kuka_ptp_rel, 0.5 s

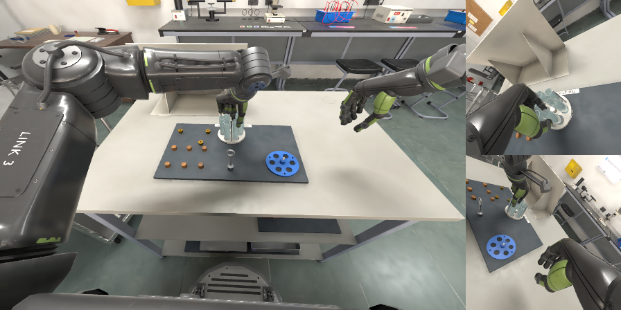R joints 86 69 -53 113 93 -85 14, 437 -279 1029, 0 0 -100, 86 51 0, 16, tips 15 31 124, 22 62 125, 4 62 125, -13 62 121, -28 65 109. L joints 108 9 -100 84 73 -93 102, 547 11 948, 0 0 -100, -88 -48 0, 10, tips 15 -29 124, 15 -62 125, 7 -45 63, -10 -42 56, -22 -42 51. Torso joints 307. Base. Head 2 48. Camera 100 1 1274, 67 3 -74, 4 -100 0

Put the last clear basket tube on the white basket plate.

R: PTP_REL {A1 0.01, A2 -0.09, A3 -0.03, A4 -0.07, A5 -0.04, A6 -0.03, A7 0.00}
R: GRIP(16.1)
L: PTP_REL {A1 -0.03, A2 0.17, A3 0.13, A4 0.07, A5 -0.05, A6 -0.08, A7 -0.12}
L: GRIP(0.0)
